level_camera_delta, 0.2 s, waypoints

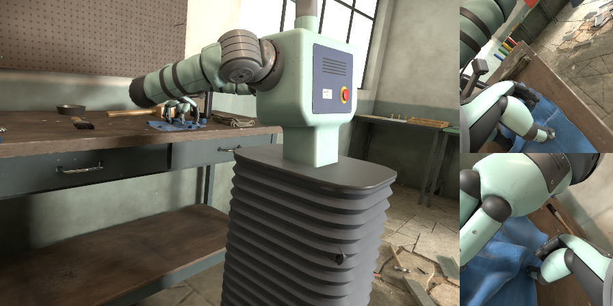R -227 192 1293, -3 100 -3, -76 -5 -65, 1, tips 13 33 103, 19 45 105, 3 47 105. L -148 180 1244, 1 100 0, -64 1 -77, 52, tips 13 -7 105, 18 -72 105, 4 -72 106. Base. Camera 1085, 2 23 97, 100 -9 0

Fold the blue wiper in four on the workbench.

R500504500500500500499t502515494i498490496m501495498 L501508502500500500501t500500500i500500500m500501500 B500500500
